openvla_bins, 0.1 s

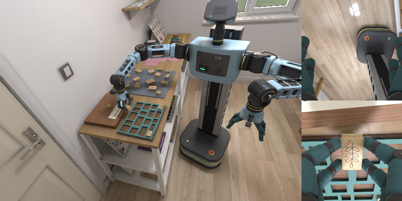R -174 42 1072, 13 76 64, 35 -64 68, 25, tips 18 -20 131, 19 21 131, -19 21 131, -19 -20 131. L 430 131 696, 12 76 64, -79 -31 52, 112, tips 19 66 131, 19 -66 131, -19 -66 131, -19 66 131. Base. Camera 777, -12 -76 -64

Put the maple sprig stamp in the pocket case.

130 137 118 128 128 127 22 128 128 128 128 128 128 128 128 128 128 128 128 128 128 128 128 128 128 255 128 128 128 128 128 128 128 128 128 128 128 128 128 128 128
